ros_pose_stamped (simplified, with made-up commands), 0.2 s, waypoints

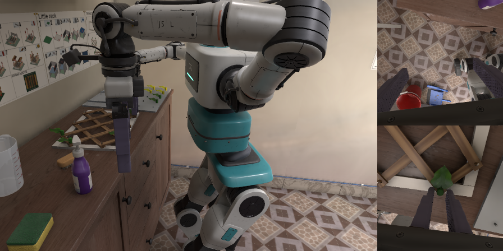R 338 -357 44, 0 0 -100, -23 -97 0, 23. L 364 346 238, 0 0 -100, 0 -100 0, 128. Base. Camera 339 860 529, -20 -89 -42, -98 20 4
right_pose: {position: {x: 0.3375, y: -0.3567, z: 0.0438}, orientation: {x: 0.993, y: -0.114, z: 0.000, w: 0.002}}
right_gripper: {position: 0.0231}
left_pose: {position: {x: 0.3641, y: 0.3461, z: 0.2376}, orientation: {x: 1.000, y: 0.001, z: 0.000, w: 0.000}}
left_gripper: {position: 0.1280}
base: {forward: 0.0000, left: 0.0000, turn_left: 0.000}

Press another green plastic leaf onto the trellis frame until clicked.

right_pose: {position: {x: 0.3357, y: -0.3665, z: 0.0690}, orientation: {x: 0.993, y: -0.117, z: -0.001, w: 0.003}}
left_pose: {position: {x: 0.3646, y: 0.3467, z: 0.2375}, orientation: {x: 1.000, y: 0.001, z: 0.000, w: 0.000}}
base: {forward: 0.0000, left: 0.0000, turn_left: -0.001}
